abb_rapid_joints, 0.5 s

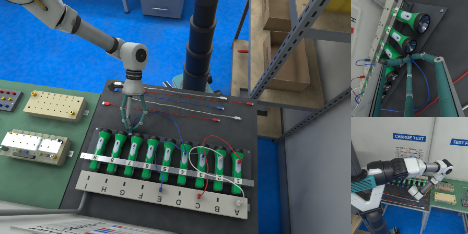R joints 31 79 -114 116 -31 -68 -35, 321 -475 834, 61 -39 -69, -58 37 -72, 6, tips 0 -2 198, 15 4 199, -9 4 200. Torso joints 519. Base. Camera 668 -429 1594, -39 16 -91, 40 92 0
MoveAbsJ [31.4,78.9,-113.5,116.2,-30.6,-68.4,-35.2], vmax, fine, tool0;
g_MoveTo 6.2;
Set_thumb [0.0,-2.3,198.3];
Set_index [15.3,4.2,199.4];
Set_middle [-9.3,4.4,200.2];
Set_torso [519.3];
Set_base [0.0,0.0,0.0];

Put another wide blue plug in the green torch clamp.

MoveAbsJ [30.0,73.2,-112.5,112.9,-27.7,-76.4,-32.0], vmax, fine, tool0;
g_MoveTo 0.0;
Set_thumb [0.0,-1.3,198.3];
Set_index [11.1,3.3,198.4];
Set_middle [-4.5,2.1,199.2];
Set_base [0.0,-0.1,0.0];
